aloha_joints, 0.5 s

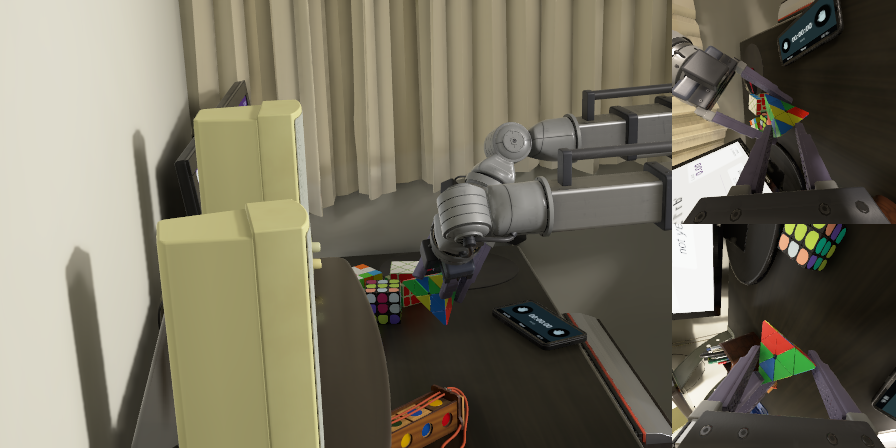R joints -8 60 60 24 -56 -113, 687 -3 105, 51 40 -76, -74 -25 -63, 69. L joints 5 107 128 49 -92 5, 689 42 130, 2 -76 -66, -14 65 -75, 32. Torso joints 547. Camera 888 1553 726, -3 -95 -32, -100 5 -5
[0.082, 0.107, 0.128, 0.856, -1.609, 0.090, 0.40, -0.136, 0.060, 0.060, 0.412, -0.975, -1.967, 0.87, 0.547]

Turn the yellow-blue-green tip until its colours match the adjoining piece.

[0.082, 0.108, 0.128, 0.858, -1.613, 0.180, 0.31, -0.136, 0.060, 0.060, 0.412, -0.975, -1.967, 0.80, 0.547]
